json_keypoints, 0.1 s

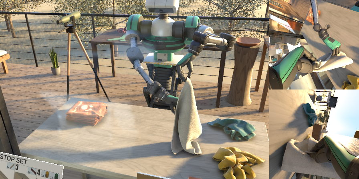R 588 235 954, 71 42 -57, -51 86 -1, 0, tips 16 38 124, 22 51 126, 3 49 127, -13 47 122, -28 49 110. L 591 255 1184, 42 27 -87, -5 96 27, 0, tips 17 -40 124, 22 -52 126, 3 -47 126, -12 -48 122, -27 -47 109. Base. Camera 1795 398 1733, -84 -30 -45, -32 95 -4
{"right": {"points": [503.7, 185.1, 1022.9, 593.5, 226.5, 954.3, 583.2, 243.7, 954.1], "thumb": [16.0, 38.1, 124.4], "index": [21.8, 50.6, 125.8], "middle": [2.9, 49.5, 126.6], "ring": [-12.7, 46.9, 122.0], "little": [-27.6, 48.9, 109.6]}, "left": {"points": [540.7, 223.3, 1287.8, 590.3, 264.8, 1186.2, 591.3, 245.6, 1180.8], "thumb": [17.2, -39.7, 124.5], "index": [21.6, -52.5, 126.3], "middle": [2.6, -47.1, 125.5], "ring": [-12.2, -47.6, 122.0], "little": [-26.8, -47.3, 108.8]}, "base": [0.0, 0.0, 0.000]}

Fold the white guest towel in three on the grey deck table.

{"right": {"points": [498.5, 182.8, 1024.5, 588.7, 223.5, 955.9, 578.6, 240.8, 955.7], "thumb": [21.1, 78.4, 101.3], "index": [18.0, 26.6, 113.7], "middle": [5.4, 35.9, 118.7], "ring": [-12.7, 46.8, 122.0], "little": [-27.5, 48.8, 109.6]}, "left": {"points": [540.3, 223.3, 1288.2, 590.7, 263.9, 1186.7, 591.7, 244.6, 1181.5], "thumb": [21.0, -79.0, 101.3], "index": [18.2, -25.1, 112.9], "middle": [5.6, -36.0, 118.8], "ring": [-12.2, -47.4, 121.9], "little": [-27.1, -48.1, 108.8]}, "base": [0.0, 0.1, 0.000]}
